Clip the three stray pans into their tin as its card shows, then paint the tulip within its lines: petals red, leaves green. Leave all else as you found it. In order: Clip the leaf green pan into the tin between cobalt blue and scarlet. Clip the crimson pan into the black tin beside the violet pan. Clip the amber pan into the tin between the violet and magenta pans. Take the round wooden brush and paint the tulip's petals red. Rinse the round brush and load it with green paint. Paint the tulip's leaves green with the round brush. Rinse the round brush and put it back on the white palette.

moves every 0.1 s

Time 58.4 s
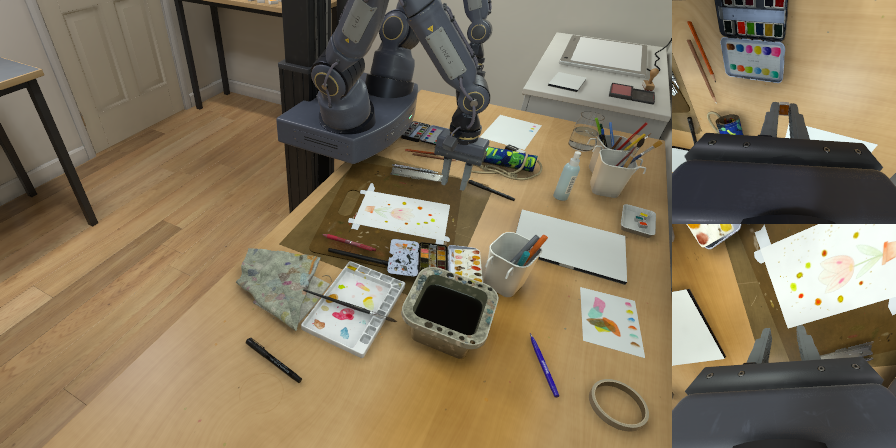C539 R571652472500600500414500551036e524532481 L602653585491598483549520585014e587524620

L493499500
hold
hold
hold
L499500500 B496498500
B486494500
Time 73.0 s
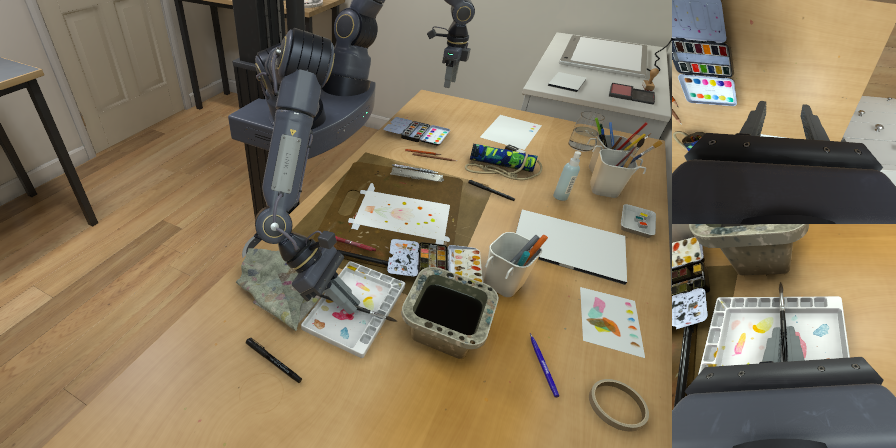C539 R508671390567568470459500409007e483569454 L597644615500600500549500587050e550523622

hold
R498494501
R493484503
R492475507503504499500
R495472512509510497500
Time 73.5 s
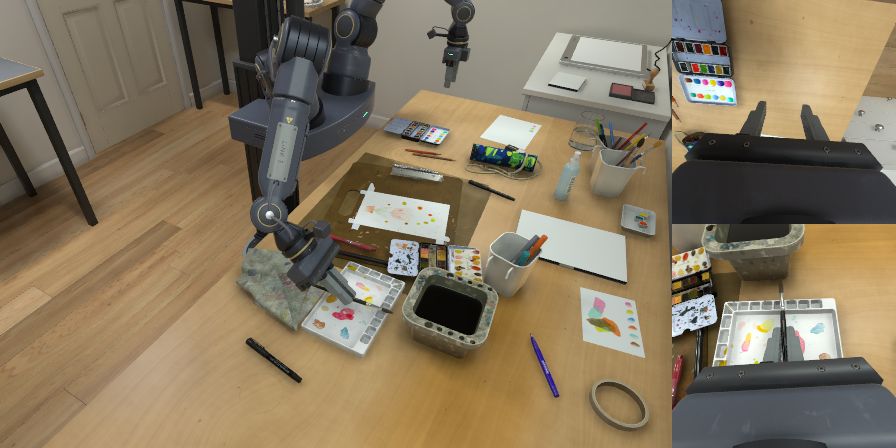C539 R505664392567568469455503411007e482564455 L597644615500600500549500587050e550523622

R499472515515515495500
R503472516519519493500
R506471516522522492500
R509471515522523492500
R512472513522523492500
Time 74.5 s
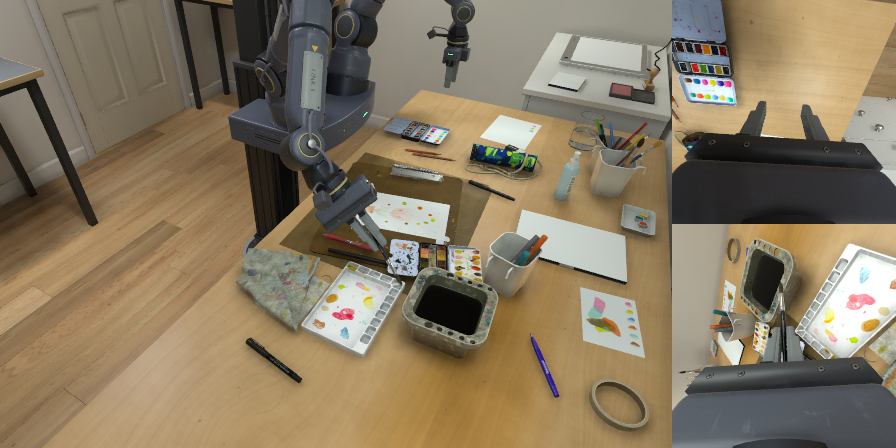C539 R521639402562573472422563492007e486541473 L597644615500600500549500587050e550523622

R533486496522523492500
R530487495522523492500
R524486493522523492500
R517486493522524492500
R511486491521524492500
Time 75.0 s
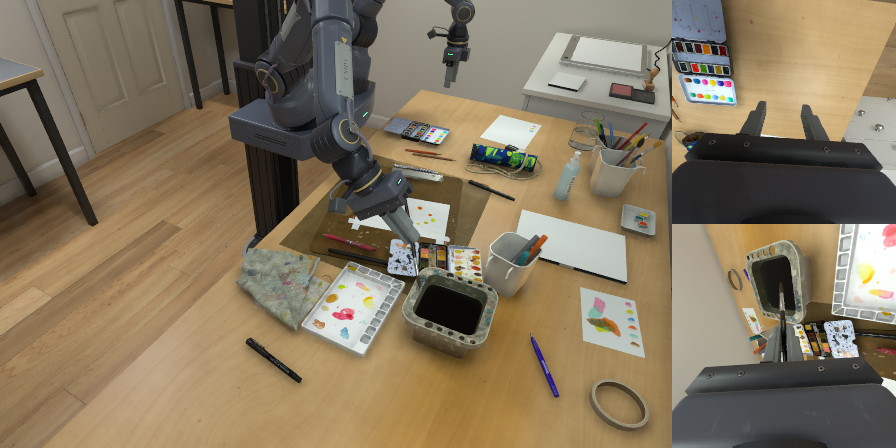C539 R534632399561575475440565548007e495542476 L598644615500600500549500587050e550523622

R509487490522524492500
R508488488522523492500
R506489487521523492500
R504490486521523492500
R503490484522524491500
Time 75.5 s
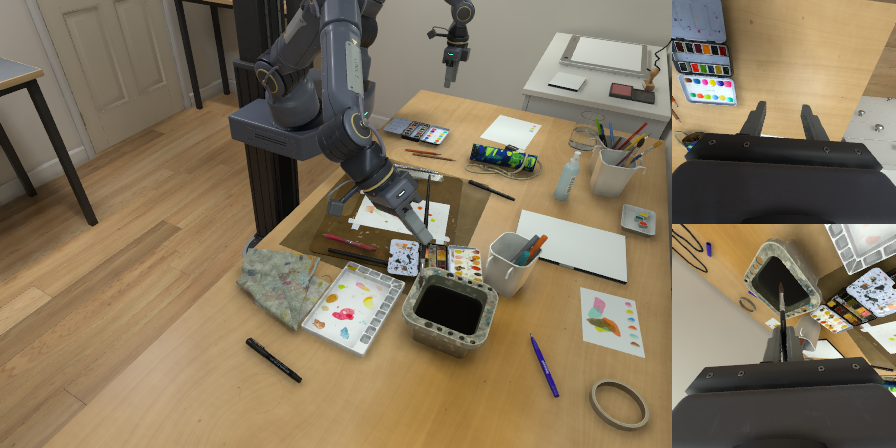C539 R538627392563575479478543587007e499546474 L597644615500600500549500587050e550523622

R502492484522523492500
R500493483522523492500
R499495484521522492500
R497496484520522492500
R502497486516518494500
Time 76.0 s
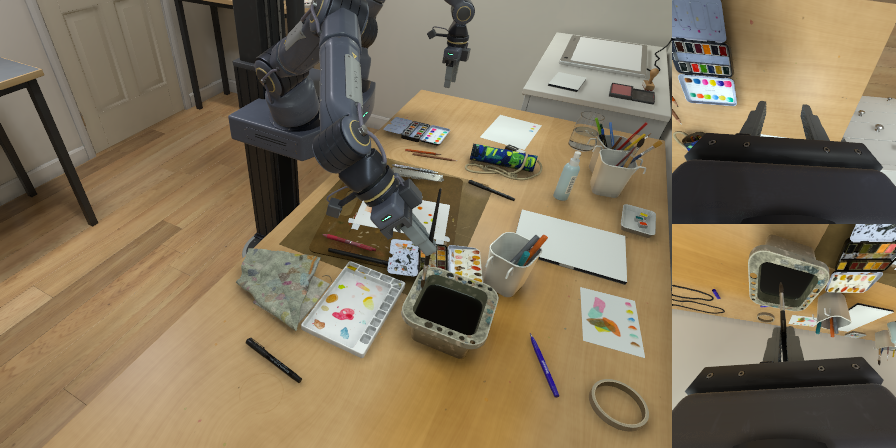C539 R538624382565573481520507598007e499554468 L597644615500600500549500587050e550523622

R513498489510511496500
R524503493505505498500
R529510495
R524520496
R513532498
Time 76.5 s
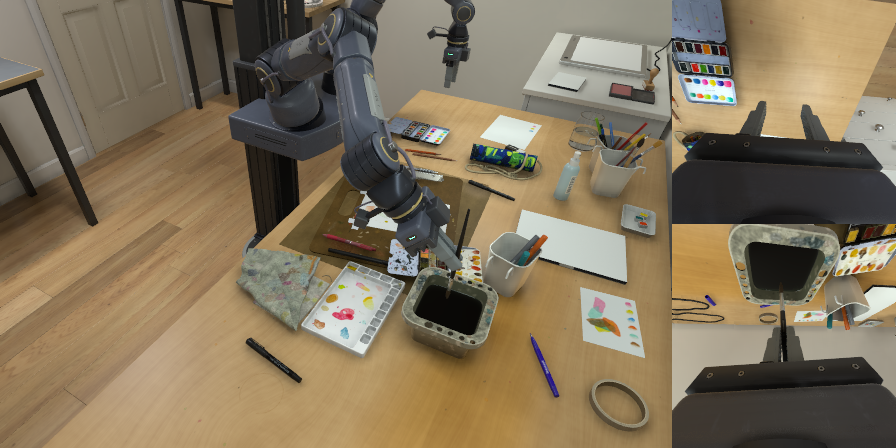C539 R549631379566573482526500596007e503563464 L598644615500600500549500587050e550523622

R503535500
R499529501
R498517501
R499507501
R500495501
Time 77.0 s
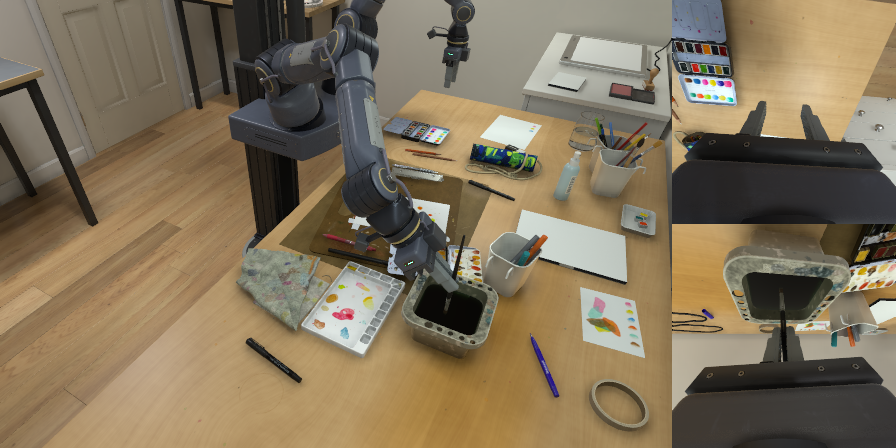C539 R550642379566573482527500596007e504570462 L597644615500600500549500587050e550523622

R501483501
R501470502
R502462504
R502464512500499500500
R503474526500495500500
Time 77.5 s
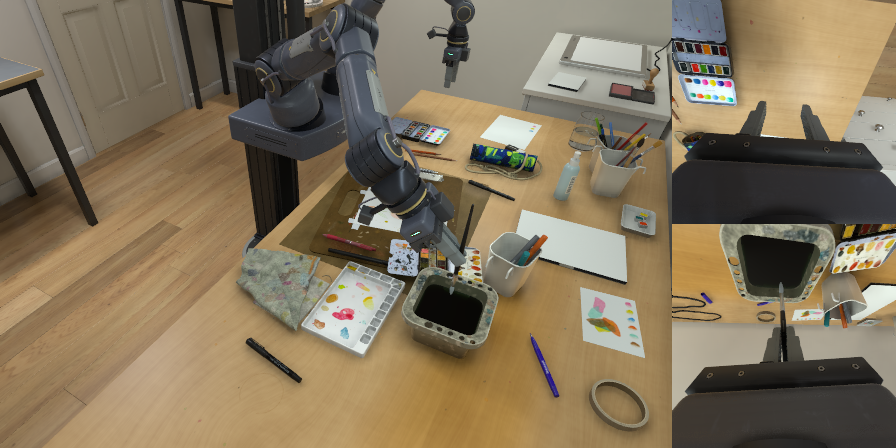C539 R551627382566573483525500597007e504562466 L597644615500600500549500587050e550523622

R504486541500492500500
R505496553500490500500
R505501561500488500500
R505503563500488501500
R505504564500488501500
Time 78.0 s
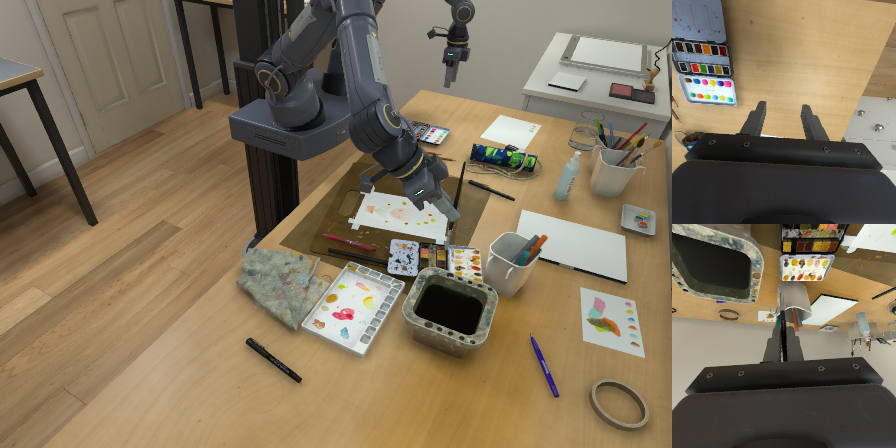C539 R554626411568573495507501600007e504545480 L597644615500600500549500587050e550523622

R505504564500487500500
R505504565501487500500
R505504564501488500500
R505504565500488500500e496483524
R505504565500487500500e495485523
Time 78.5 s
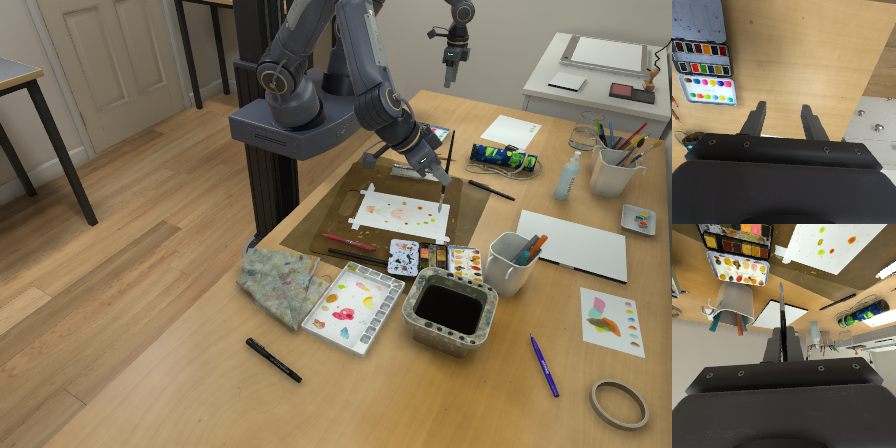C539 R557628445568573510484501599007e500533493 L597644615500600500549500587050e550523622

R505504564500487501500
R505504564500488501500
R505504564500488500500
R505504565501488500500
R504504563501488500500
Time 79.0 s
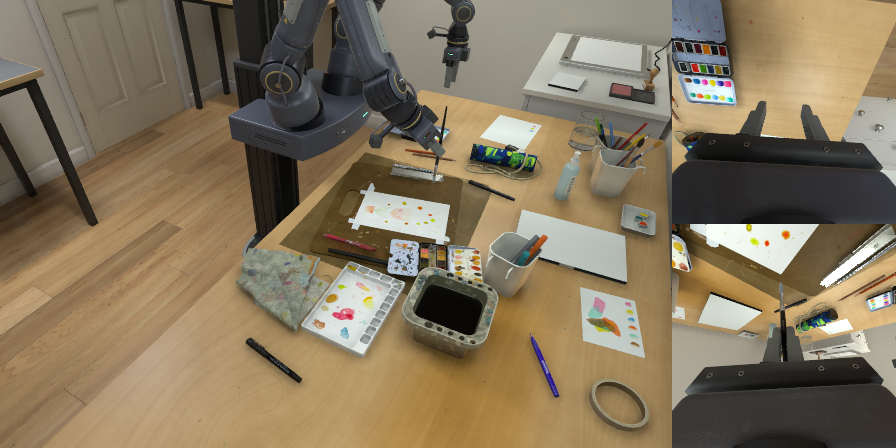C539 R560631478563573525463500593007e496526503 L598644615500600500549500587050e550523622

R505504562500488500500
R505504563500488500500
R504504564500487500500
R504504564500488500500e505497518
R505504565500488500500e508498520
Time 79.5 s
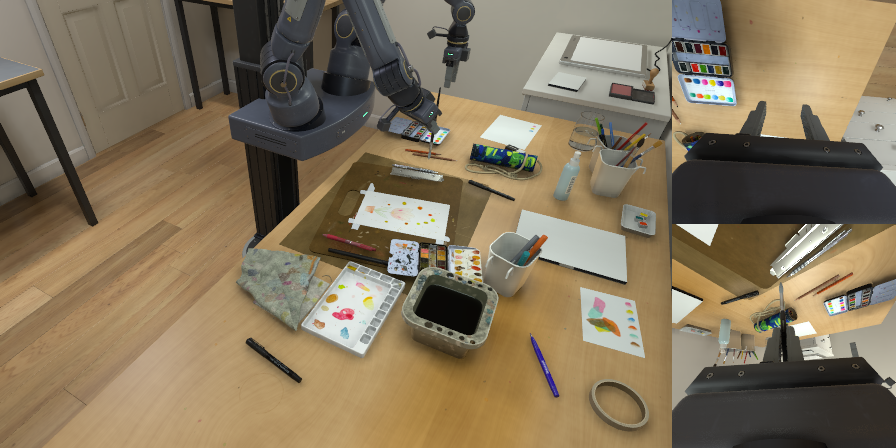C539 R564633512556574538444500583007e495524511 L598644615500600500549500587050e550523622

R505504564500488500500e509500520
R504504563500488500500e510501519
R504504563501488500500e511502521
R504504564501488500500e513503523
R504504563500488500500e513505524
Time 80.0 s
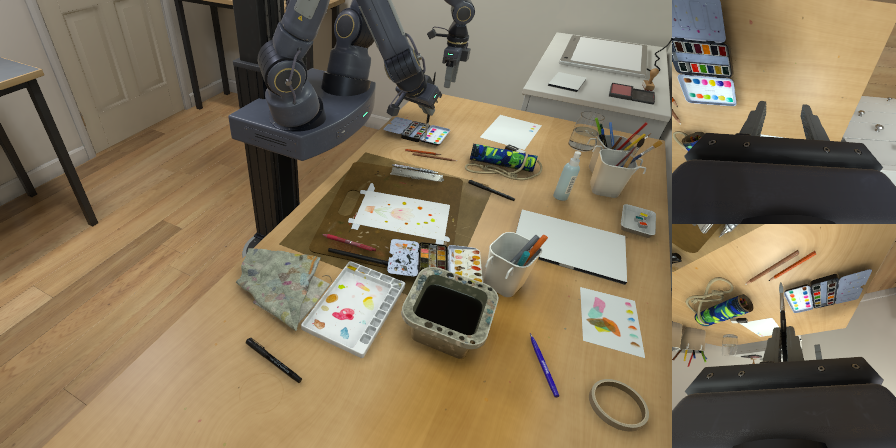C539 R567636545546574549427500568007e501524522 L598644615500600500549500587050e550523622

R504503564500487499500e513505526
R504503560500488499500e513507527
R504503556500489500500
R503507549500491500500
R501513535501493500500
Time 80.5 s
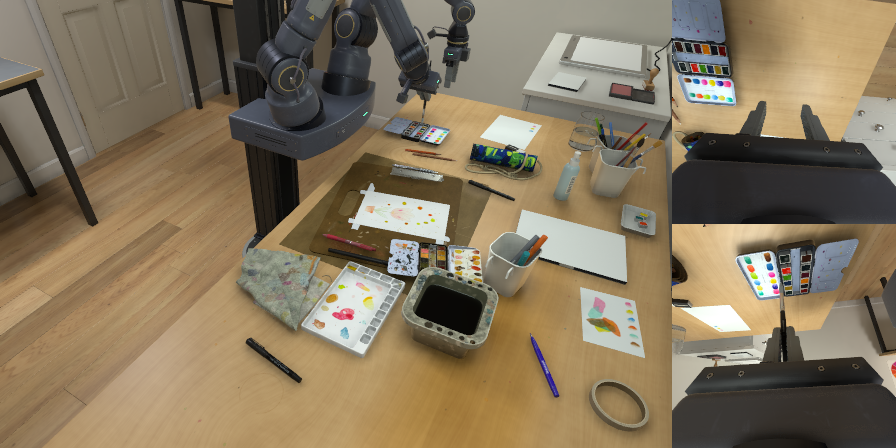C539 R569639574536574557415500553007e507528536 L598644616500600500549500587050e551523622

R500516520501496500500
R500517508
R500513502
R499506500
hold
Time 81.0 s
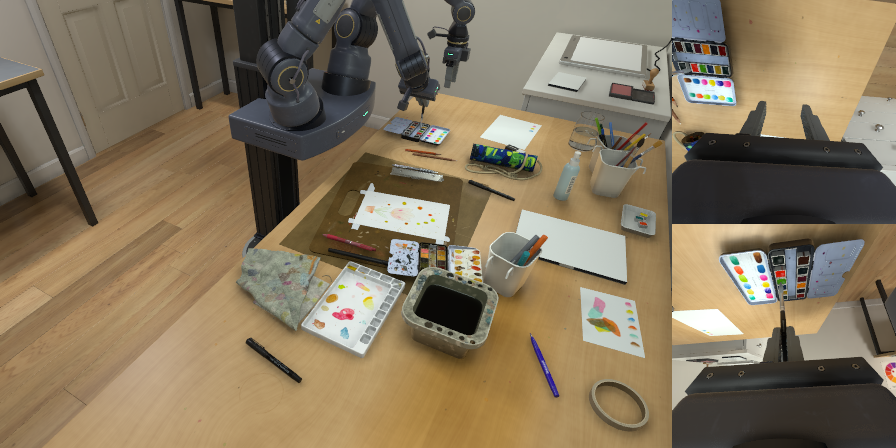C539 R570645578534573559414500551007e514533539 L598644615500600500549500587050e550523622

hold
hold
hold
R498500499
hold
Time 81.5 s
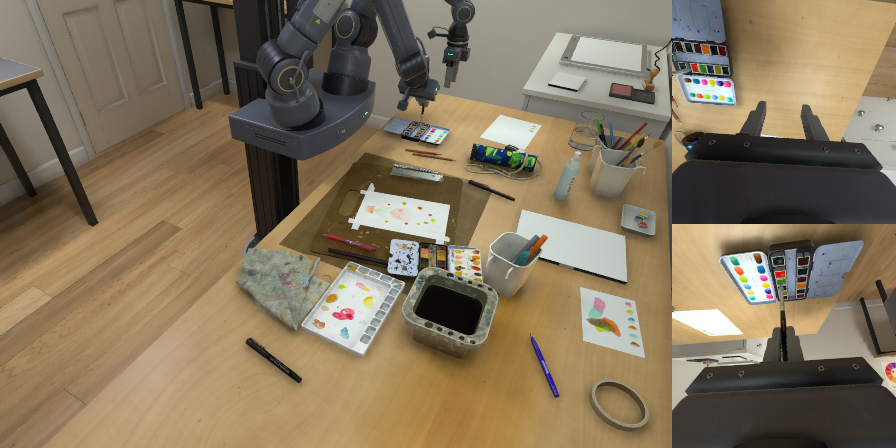C539 R570646578535573558414500551007e514532539 L598644615500600500549500587050e551523622

hold
R499499499
hold
hold
hold
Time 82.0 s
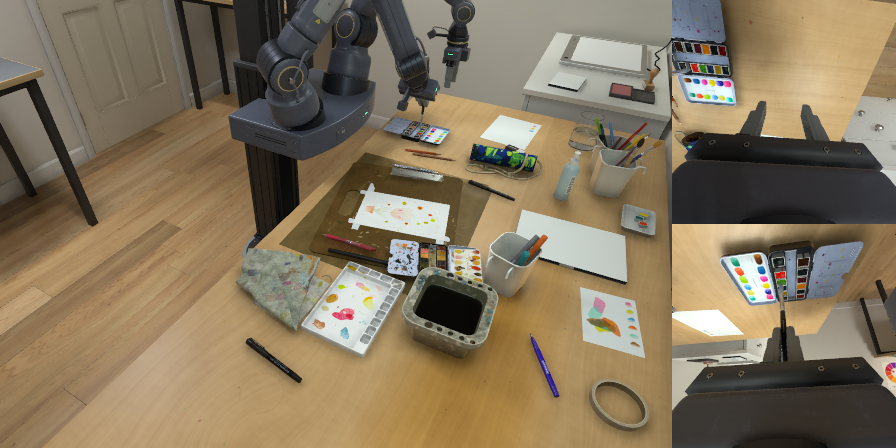C539 R570645578535573558414500551007e514532539 L598644615500600500549500587050e551523622

hold
hold
R498505500500499499500
R498510500
R498510500
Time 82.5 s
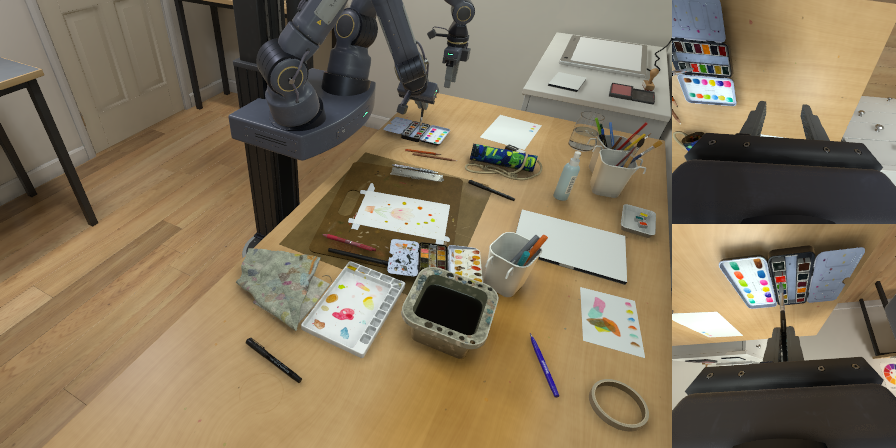C539 R569648578535573559414500550007e516534539 L598644615500600500549500587050e551523622

R499505500
R498502500
hold
R499499500
R499494500499500500500
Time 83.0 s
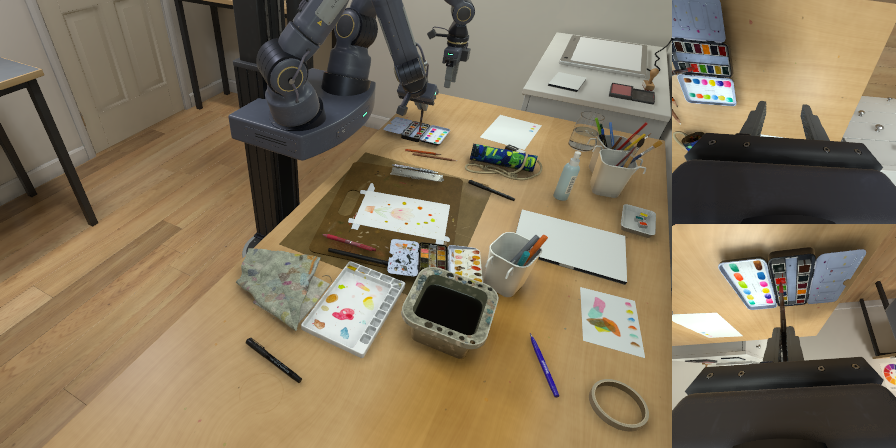C539 R569648578535573559414500550007e517534539 L598644615500600500549500587050e551523622

R497484499499500499500
R495476495499498498500e480485495
R492473482499497496500e477483488
R488476468499496495500e478484478
R485486453499496495500e485489471
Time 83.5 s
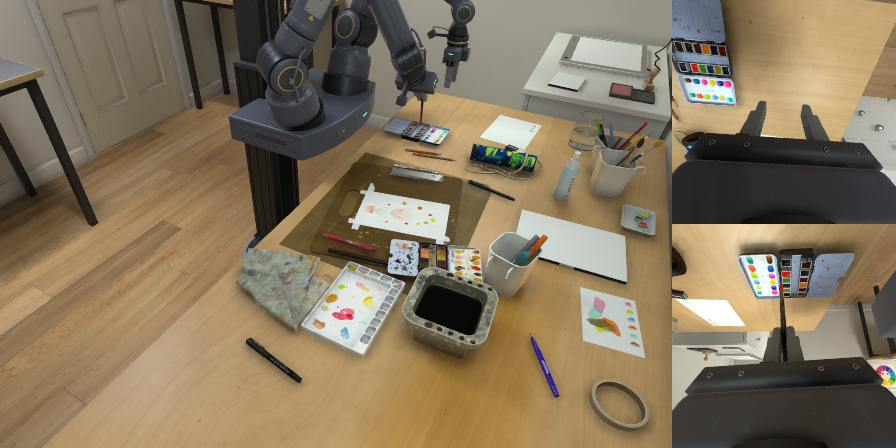C539 R566637569537572559412507546007e507527534 L598644615500600500549500587050e550523622

R484497444499495495500e492496468
R483503439499495495500e497500466
R481503436499495495500e497502465
R481503436499495495500e497503466
R482504436499495495500e498505468
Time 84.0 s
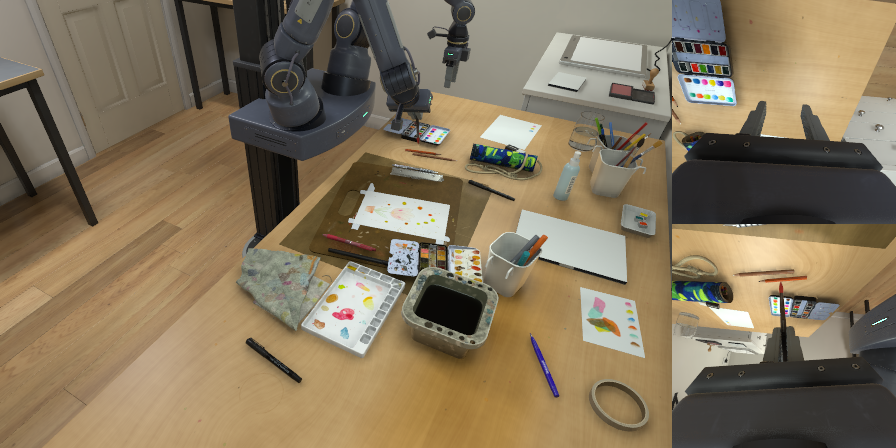C539 R557638536538570561409516538007e503526516 L598644615500600500549500587050e550523622

R482504435498496495500e499507468
R482504436498496495500e500509469
R482504436499495494500e502511469
R483504437499495494500
R482504435498496494500
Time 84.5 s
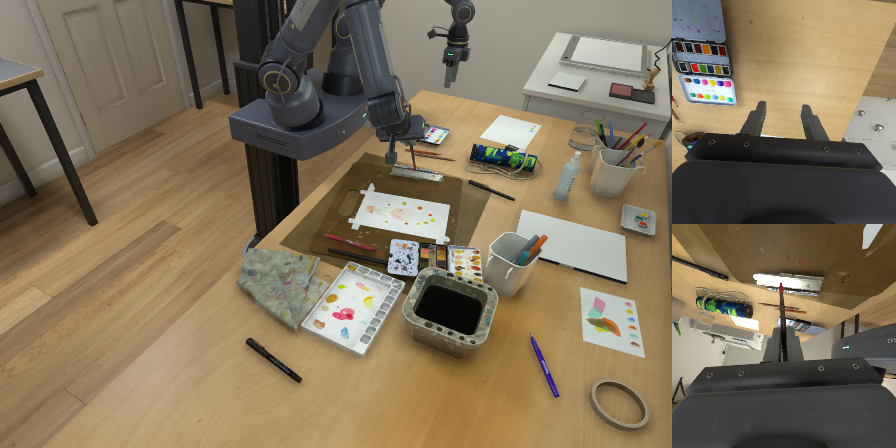C539 R547641502540567562408526530007e503532499 L598644615500600500549500587050e550523622

R482504436498496495500
R483504439499496495500
R485504444499496496500
R488509455499497496500
R491515470499498497500
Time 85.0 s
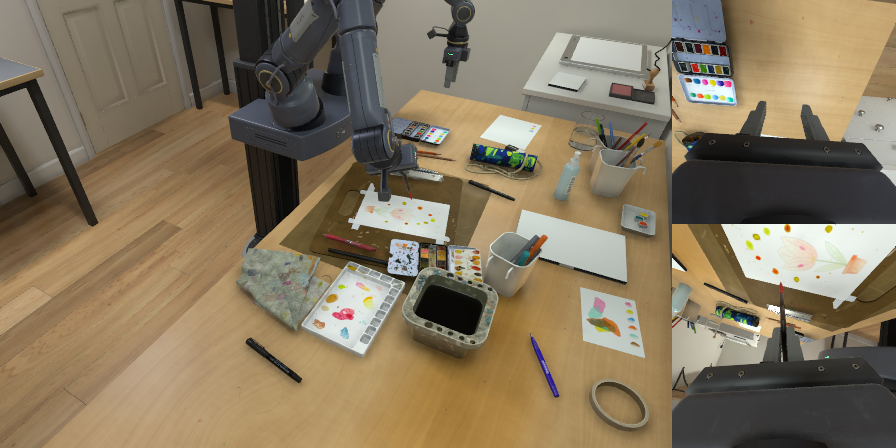C539 R539644474541565564409534523007e504542483 L597644615500600500549500587050e550523622

R495518484
R498517493
R500511499
hold
hold
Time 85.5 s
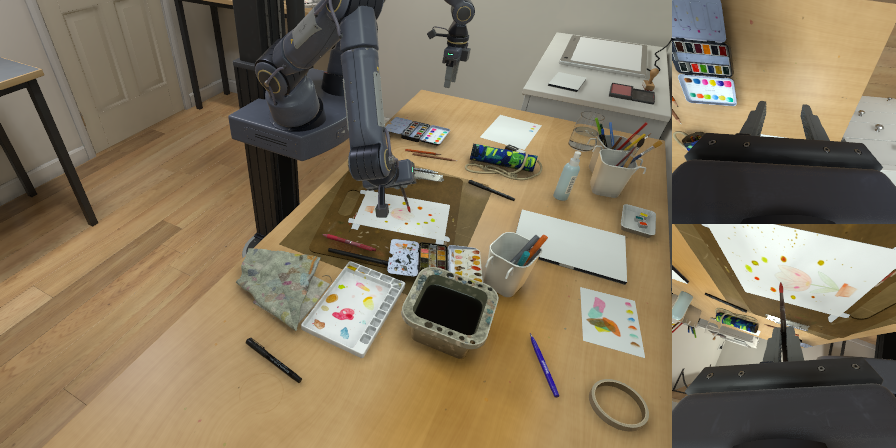C539 R539650470541565564409535523007e506548478 L597644615500600500549500587050e550523622

hold
hold
hold
R500499501
hold
